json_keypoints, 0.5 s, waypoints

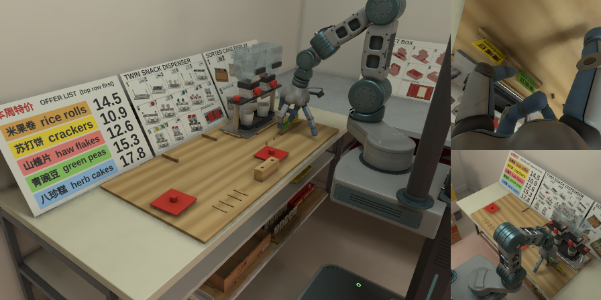R 468 -111 58, 24 0 -97, -1 100 0, 64, tips 0 -41 158, 123 0 138, 0 41 158, 23 0 99. Base. Camera -143 1101 607, 53 -71 -45, -80 -61 2
{"arm": {"points": [438.9, -111.2, 174.1, 468.7, -152.5, 57.7, 467.9, -69.0, 57.8], "thumb": [0.0, -41.2, 157.9], "index": [123.5, 0.0, 138.0], "middle": [0.0, 41.4, 157.5], "ring": [23.3, 0.0, 99.1]}, "base": [0.0, 0.0, 0.000]}

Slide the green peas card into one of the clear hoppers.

{"arm": {"points": [439.0, -111.1, 174.0, 468.6, -136.9, 57.6, 468.1, -84.5, 57.7], "thumb": [0.0, -30.2, 156.9], "index": [126.5, 0.0, 135.6], "middle": [0.0, 30.3, 157.6], "ring": [23.5, 0.0, 98.4]}, "base": [0.1, 0.0, 0.000]}
